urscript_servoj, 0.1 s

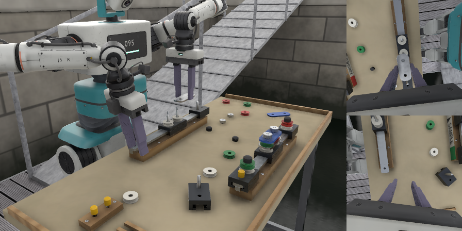R joints 111 69 -107 117 103 -78 -28, 407 -268 93, 5 19 -98, 96 -26 0, 50. L joints 120 26 -103 117 115 -80 -4, 341 70 146, -1 1 -100, -100 -1 0, 42. Torso joints 338. Base. Camera 930 -832 463, -54 77 -34, 82 58 -1
servoj([1.9305, 1.1984, -1.8751, 2.0367, 1.7989, -1.3666, -0.4973]) # right
rq_move(155) # right
servoj([2.0964, 0.4605, -1.7980, 2.0451, 2.0055, -1.3927, -0.0672]) # left
rq_move(172) # left
set_torso([0.338])
set_base([0.000, 0.000, 0.0000])

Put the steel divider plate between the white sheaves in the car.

servoj([1.9186, 1.2791, -1.8833, 1.9261, 1.8071, -1.3870, -0.6858]) # right
servoj([2.0824, 0.3096, -1.7703, 1.9560, 2.0134, -1.3730, -0.0215]) # left
rq_move(192) # left
set_base([0.000, 0.000, -0.0002])
